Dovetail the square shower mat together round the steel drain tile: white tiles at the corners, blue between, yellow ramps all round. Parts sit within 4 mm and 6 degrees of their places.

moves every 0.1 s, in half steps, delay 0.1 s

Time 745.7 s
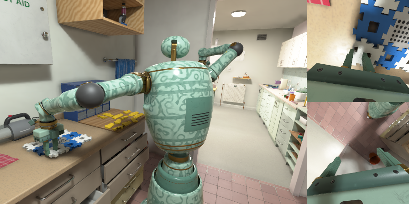C514 R602533597501600500414501449110e637473535 L385608417498600499541501591026e447531386

L500506500
hold
L502506501
hold
hold
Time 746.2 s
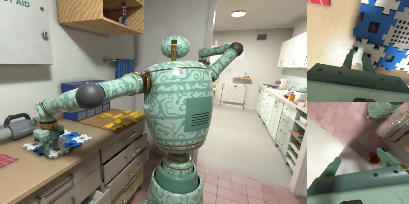C514 R602533597501600500414501449110e637473535 L385609417497600499541502591026e447531385

hold
L503502499497498497500
L503500497494498495500e489500506
L503500499495498496500
hold
L500502500
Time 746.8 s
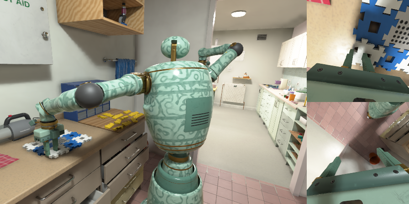C514 R602533597501600500414501449110e637474535 L385609417499600497540504592026e446531386

L498502499
hold
L503502499
L503504499
hold
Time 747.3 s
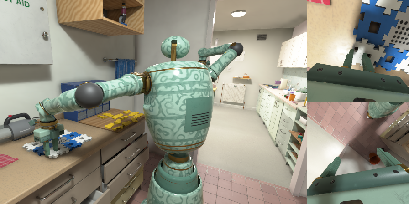C514 R602533597501600500414501449110e637473535 L385609417499600497540504592026e446531386

hold
hold
L503502499496498494500
L503500497493496492500
L503500499
L500500500
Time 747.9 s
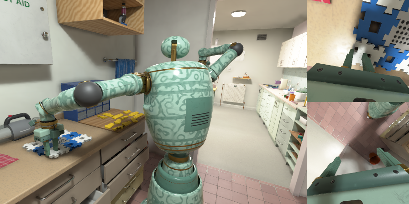C514 R602533597501600500414501449110e637474535 L385609417502600494538505592026e444529387

L497500501
L498500499
L501500498
L502500496
L501502498
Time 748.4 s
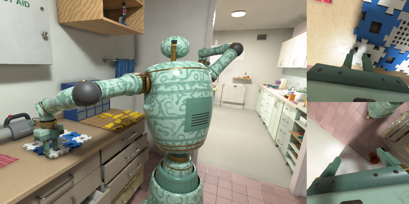C514 R602533597501600500414501449110e637473535 L385609417502600494538505592026e444529387

hold
L502504501
hold
L500502500
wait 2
L500504500
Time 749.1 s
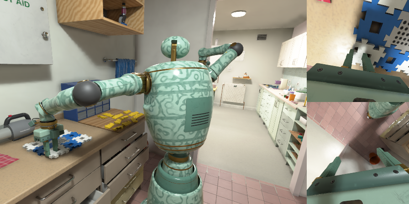C514 R602533597501600500414501449110e637473535 L385609417502600494538505592026e443529387

L500506500497500501500
hold
hold
hold
L501508498
L501512498
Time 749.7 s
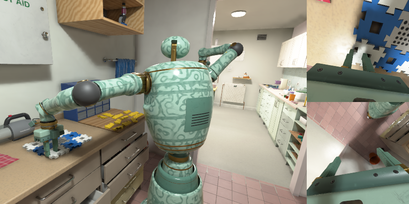C514 R602533597501600500414501449110e637473535 L385610417502600493538506592026e443529387

hold
L500506500
hold
hold
L500508500
L500512500
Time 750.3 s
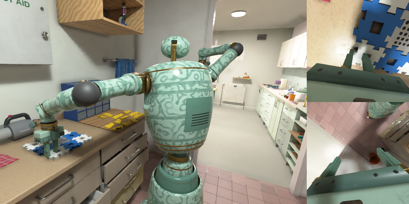C514 R602533597501600500414501449110e637473535 L385611417502600493538506592026e443530388

hold
hold
L501506498501500503511
L501500498
L500490500
